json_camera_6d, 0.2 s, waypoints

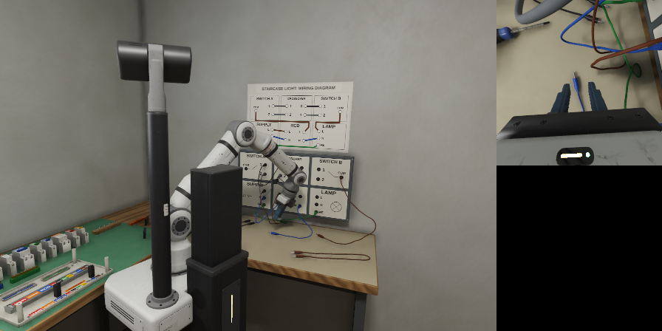R 142 243 1407, -36 87 33, 52 -10 85, 31. Base. Camera 556, 2 -99 -16
{"arm": {"position": [0.142, 0.243, 1.407], "rotation": [-0.775, -0.475, 0.417, 0.520, -0.105, 0.848], "gripper": 0.031}, "base": [0.000, 0.000, 0.000]}

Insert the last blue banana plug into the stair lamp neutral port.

{"arm": {"position": [0.132, 0.279, 1.406], "rotation": [-0.815, -0.489, 0.311, 0.420, -0.130, 0.898], "gripper": 0.031}, "base": [0.000, 0.000, 0.000]}
